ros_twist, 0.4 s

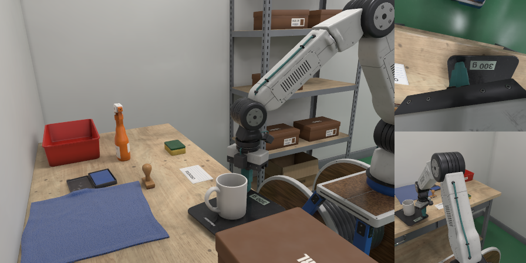R 160 -596 35, 0 0 -100, 91 41 0, 0. Camera 834 -1039 474, -87 38 -31, 41 91 -3

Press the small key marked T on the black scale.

twist: {linear: {x: 0.000, y: 0.002, z: 0.181}, angular: {x: 0.00, y: 0.00, z: 0.00}}
gripper: {position: 0.040}
